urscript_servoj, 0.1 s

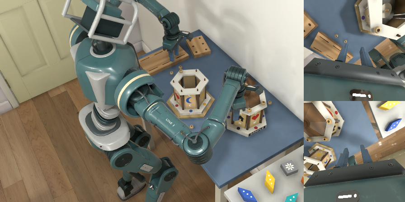R joints 108 89 -94 118 -83 102 -126, 340 -412 243, 0 0 -100, -42 -91 0, 36. L joints 107 27 -107 112 -79 77 18, 385 68 183, 0 0 -100, -90 -44 0, 36. Torso joints 406. Base. Camera -324 -1111 1413, 28 61 -74, 84 -53 -12
servoj([1.8812, 1.5527, -1.6466, 2.0552, -1.4559, 1.7737, -2.1964]) # right
rq_move(171) # right
servoj([1.8641, 0.4769, -1.8598, 1.9621, -1.3813, 1.3386, 0.3141]) # left
rq_move(172) # left
set_torso([0.406])
set_base([0.000, 0.000, 0.0000])

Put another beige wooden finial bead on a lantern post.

servoj([1.8230, 0.5876, -1.9095, 1.9913, -1.4563, 1.3147, 0.1910]) # left
set_base([0.000, 0.000, -0.0001])
